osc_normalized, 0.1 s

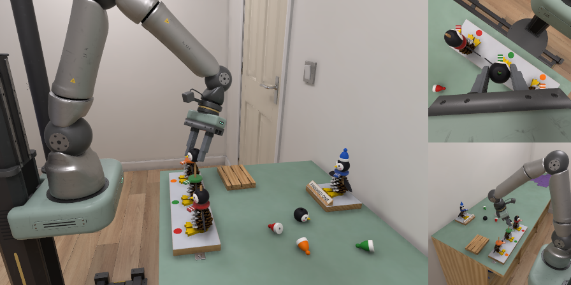R 375 -42 169, -34 -28 -90, -64 77 0, 38. Base. Camera 303 -783 485, 16 92 -35, 99 -17 0

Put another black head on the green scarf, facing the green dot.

[0.000, -0.001, -0.012, 0.000, 0.000, -0.014, 0.41, 0.000, 0.000, 0.000]
